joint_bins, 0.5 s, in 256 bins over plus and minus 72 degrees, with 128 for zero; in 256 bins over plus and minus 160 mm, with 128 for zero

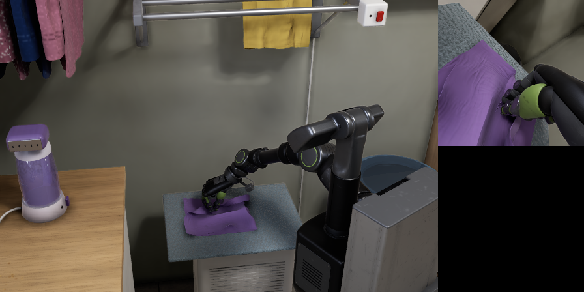R joints 113 13 19 57 19 -37 -80, 638 -65 46, 7 1 -100, 55 84 5, 0, tips 16 42 114, 25 54 111, 7 60 114, -12 46 61, -26 44 56. Torso joints 465. Camera -578 814 1149, 70 -52 -50, -60 -80 -1

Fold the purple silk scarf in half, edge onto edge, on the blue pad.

130 128 128 126 128 127 131 0 128 129 128 129 127 129 128 127 128 128 128 129 128 128 129 128
